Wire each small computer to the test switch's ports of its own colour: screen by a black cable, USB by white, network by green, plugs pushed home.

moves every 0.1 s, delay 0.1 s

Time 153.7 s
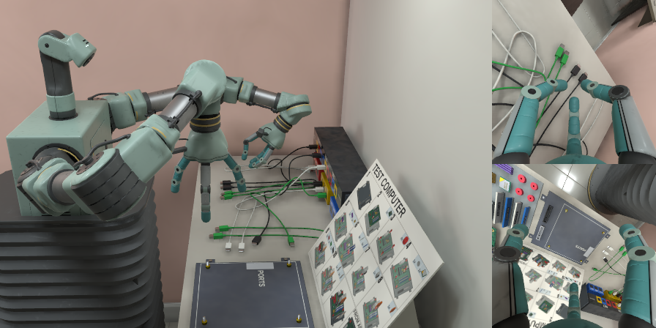C524 R480627494500600500498500600142t500418647i571541647m429541647e444592438 L503676647435576497424435509026t500521647i518490646m481490646e471617655

L482518494503474517500
L486517495503479512500
L487518495502486507500
L488518496501492504500
L490516498
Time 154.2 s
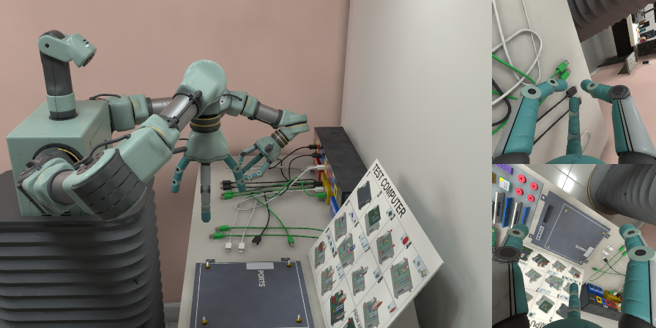C524 R480627494500600500498500600142t500418647i571541647m429541647e444592438 L497684644425561475442421482026t500521647i518490646m481490646e474626651

L494510499
L496505499
hold
hold
hold
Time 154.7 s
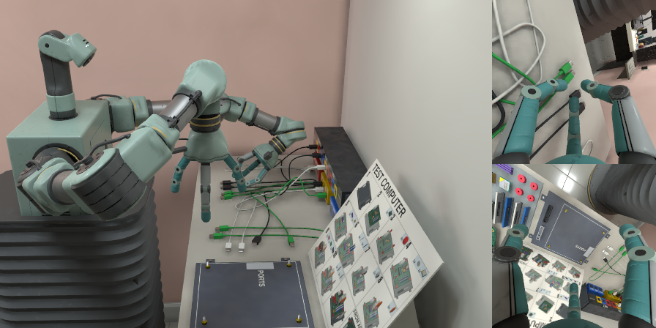C524 R480627494500600500498500600142t500418647i571541647m429541647e444592438 L495690643424559471445419479026t500521647i518490646m481490646e473630652

hold
hold
hold
L495499499e501497497
Le501499498
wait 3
